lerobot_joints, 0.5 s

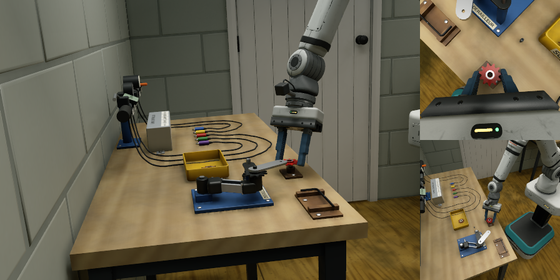R joints 12 33 122 69 19 70, 574 -40 36, 36 23 -90, 54 -84 0, 44. Torso joints 489. Camera 1099 828 352, -35 -91 -25, -93 37 -7
{"j1.pos": 12.0, "j2.pos": 32.7, "j3.pos": 121.7, "j4.pos": 69.3, "j5.pos": 18.8, "j6.pos": 69.9, "grip.pos": 40, "t1.pos": 488.9}

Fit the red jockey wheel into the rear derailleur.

{"j1.pos": 9.3, "j2.pos": 31.9, "j3.pos": 110.4, "j4.pos": 49.8, "j5.pos": 25.7, "j6.pos": 90.5, "grip.pos": 31, "t1.pos": 488.9}
